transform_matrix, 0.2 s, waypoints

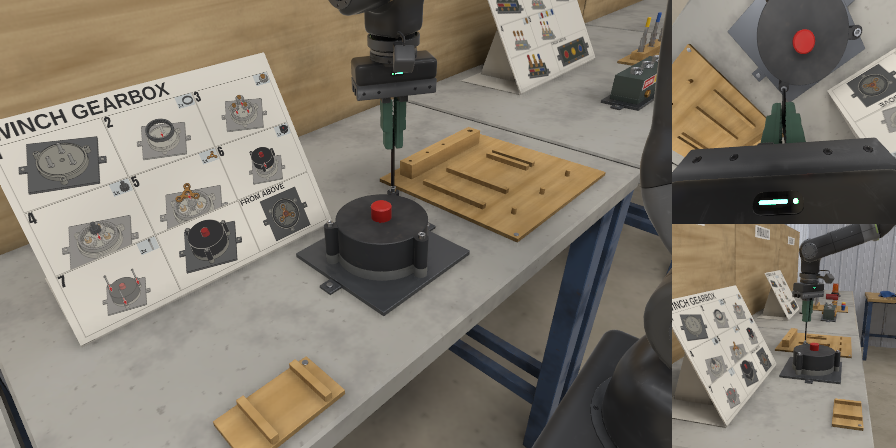R 508 -92 154, 1 -1 -100, 64 77 0, 4. Camera 85 465 464, 59 -59 -55, -73 -68 -6
matrix: -0.772 0.635 0.013 0.508 0.635 0.772 -0.012 -0.092 -0.018 -0.001 -1.000 0.154; gripper: 0.004

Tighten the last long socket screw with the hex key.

matrix: -0.974 0.224 0.016 0.508 0.224 0.975 -0.005 -0.092 -0.017 -0.001 -1.000 0.155; gripper: 0.000
